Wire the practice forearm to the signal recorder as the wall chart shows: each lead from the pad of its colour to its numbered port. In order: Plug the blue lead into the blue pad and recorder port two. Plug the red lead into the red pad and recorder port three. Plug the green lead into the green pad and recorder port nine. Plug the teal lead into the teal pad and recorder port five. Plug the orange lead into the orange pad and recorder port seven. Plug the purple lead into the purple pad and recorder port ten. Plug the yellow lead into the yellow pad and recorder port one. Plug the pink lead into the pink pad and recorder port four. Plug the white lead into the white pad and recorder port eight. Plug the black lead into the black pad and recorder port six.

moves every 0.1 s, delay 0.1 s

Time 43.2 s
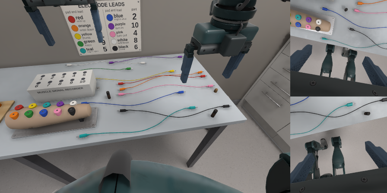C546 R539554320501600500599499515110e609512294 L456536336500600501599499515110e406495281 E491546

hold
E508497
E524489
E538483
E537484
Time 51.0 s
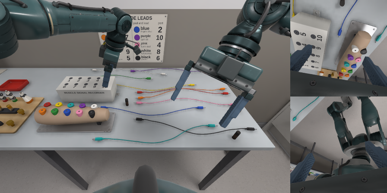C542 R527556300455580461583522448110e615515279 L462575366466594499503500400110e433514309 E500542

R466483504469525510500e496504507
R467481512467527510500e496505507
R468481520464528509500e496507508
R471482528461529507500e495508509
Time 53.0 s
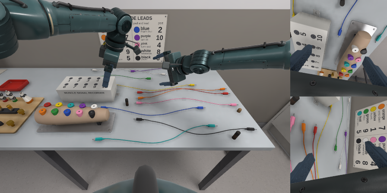C542 R516579384450557565470418549110e595522300 L462575366466594499503500400110e433514309 E500542

R521492515500511475500e480491507
R520490510498510476500e481491506
R520489505497509478500e481492506
R520489500495510479500e482492504
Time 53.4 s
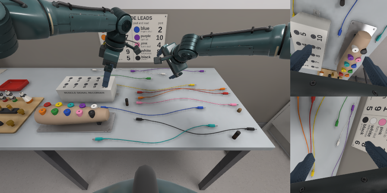C542 R524577391485570569450434556110e587518303 L462575366466594499503500400110e434514309 E500542

R520491496494511481500e482494504
R522494492492512482500e482495504
R525499488490514484500
R527504484489516486500
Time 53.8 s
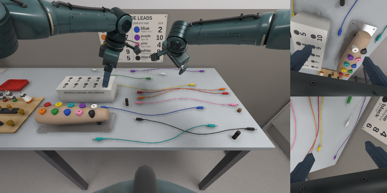C542 R534572389518576562443457570110e579515305 L462575366466594499503500400110e434513309 E500542

R530508481489518487500
R531509478489520488500e485498503
R529508477490521489500e484498503
R527505477491520490500e486498502
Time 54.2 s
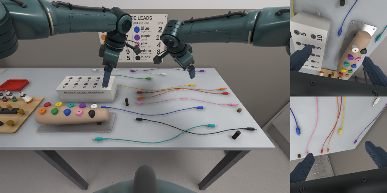C542 R546575381547579540459480589110e572515306 L462575366466594499503500400110e433513309 E500542

R524504478492519491500e487500502
R520501480494517492500e490501502
R515500482495515493500e490501502
R512499485496512494500e492500501
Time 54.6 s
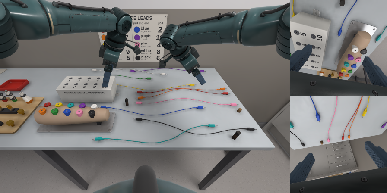C542 R557576371566574515484494599110e567514307 L462575366466594499503500400110e433514309 E500542

R509498489497509495500e494501501
R506498491498507496500e495501501
R503499495498504497500
R502499498
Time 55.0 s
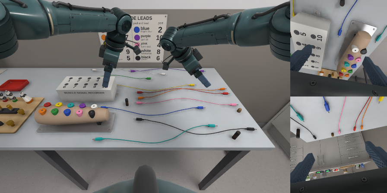C542 R561575366572569501499499600110e564515308 L462575366466594499503500400110e433514309 E500542

R501500499
hold
hold
R500501500500500500460 L500500500500500500460
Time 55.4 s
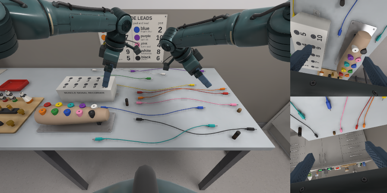C542 R561575365573568500500500600110e564515308 L462575366466594499503500400110e433514309 E500542

R500508500500500500460 L500500500500500501460
R500517500500500500460 L500500500500500501460
R500530501500500500460 L500500500500500500460
R500542500500500500460 L500500500500500500460
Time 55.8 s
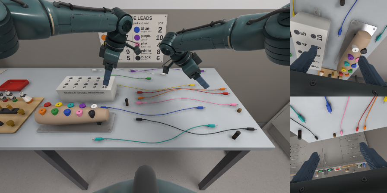C542 R561580365573568500500500600084e564517308 L462575366465594499503500400084e434514309 E500542

R500548500500500500460 L500500500500500500460
R500551500500500500460e500538506 L500500500500500500460
R500547500501500500467e502538504 L500500500500500500466
R501540499
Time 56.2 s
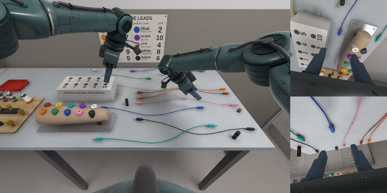C542 R561602365573568500500500600048e563530311 L462575366466594499503500400048e434514309 E500542

R500526500
R499515500
R500506500
hold
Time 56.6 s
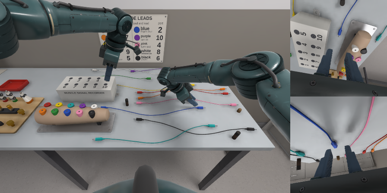C542 R561612365573568500500499600028e562540312 L462575366466594499503500400028e434514309 E500542

hold
hold
R504502497499500500494
R509504494499501500500
R513507493
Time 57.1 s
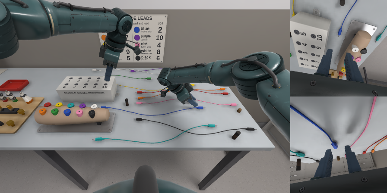C542 R562612365573568500500500600026e563540312 L462575366466594499503500400028e434514309 E500542

R514508495e517506497
R512510497
R509510499
R505507499
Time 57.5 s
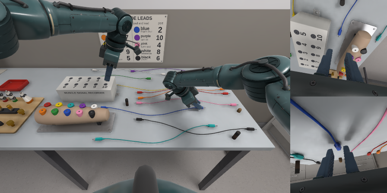C542 R567616363573568499501500600022e569542311 L462575366465594499503500400028e434514309 E500542

R503505500
hold
hold
R500500500500500500478
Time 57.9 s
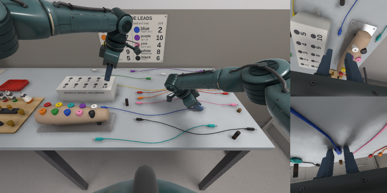C542 R569618363573568499501500600022e569544311 L462575366466594499503500400028e434514309 E500542

hold
hold
hold
hold
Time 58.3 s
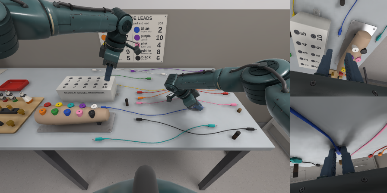C542 R569618363573568499501500600013e569544311 L462575366465594499503500400028e434514309 E500542

hold
R500495500
R500488500
R499479500
R499474498500500501500
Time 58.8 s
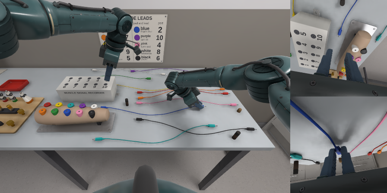C542 R569614362573568499501500600013e570542311 L462575366465594499503500400028e434514309 E500542

R500475490500501504500
R500481481500502507500
R500491472500503510500
R500497465500504512500e536486486
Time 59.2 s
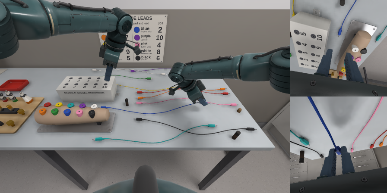C542 R569605357568574498502500600013e578534309 L462575366466594499503500400028e434514309 E500542

R501501462500505513500e537487483
R500501464501505512500
R500501473500503509500
R500502482500502506500
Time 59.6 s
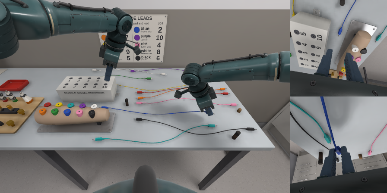C542 R569605341553584496508499600013e593529302 L462575366466594499503500400028e434514309 E500542

R500501491500501503500
hold
hold
hold
L500500499500500503500
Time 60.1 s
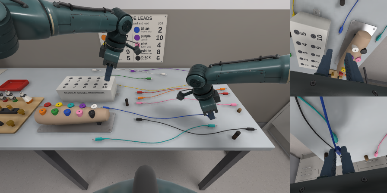C542 R569606338550587495509500600013e598529299 L462575366466594499503500400028e434514309 E500542

L500500498500500506500
L499500498500500510500
L499500497499500514500
L499502496499499516500
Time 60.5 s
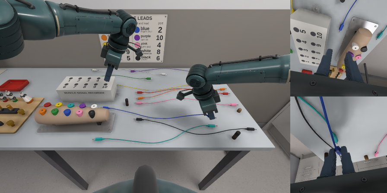C542 R569606338550586495509500600013e598529299 L462575365457590499503500400028e437514309 E500542

L500506497499499516500
L501517498499500512500
L502529498500500508500e516517504
L502540499500500504500e512521504
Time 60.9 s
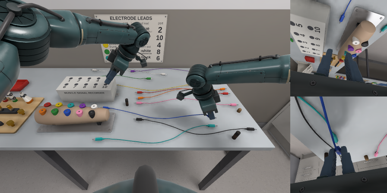C542 R569606338550586495509500600013e598529299 L462579364439579497504500400028e447518311 E500542

L503545499e509526505
L503544500e507527504
L503537500e504526503
R500500500 L502525500e501520502
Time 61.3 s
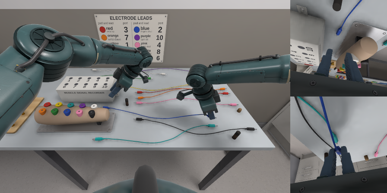C542 R569606338550586495509500600013e598528299 L463597363436577497504499400028e452529312 E500542

L501515500e500513501
L500507500e499507501
hold
hold
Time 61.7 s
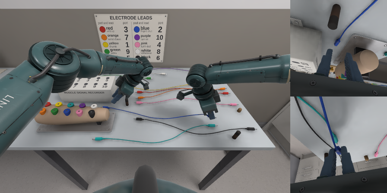C542 R569606338550586495509500600013e598528299 L463605363436577497504500400028e452535313 E500542

hold
L494504502500499500500
L488508504501498500496
L484514503501498500500
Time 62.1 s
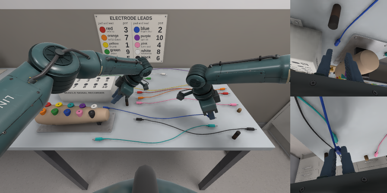C542 R569606338550586495509500600013e598529299 L462606364436577497505500400028e451536313 E500542

L483518501
Re500501500 L484520499e489515501
L487520499500499500500
L489517499
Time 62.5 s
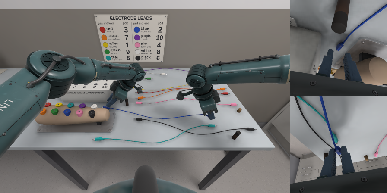C542 R569606338550586495509500600013e598529299 L455613365436577496507500400024e447541314 E500542

L491513499
L495509500
L498506500
hold
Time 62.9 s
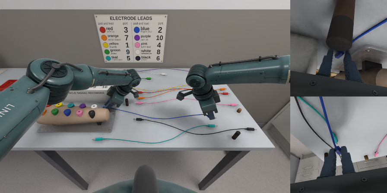C542 R569606338550586495509500600013e598529299 L451619364436577495508500400024e445545314 E500542

hold
L500503500499501500476
hold
hold
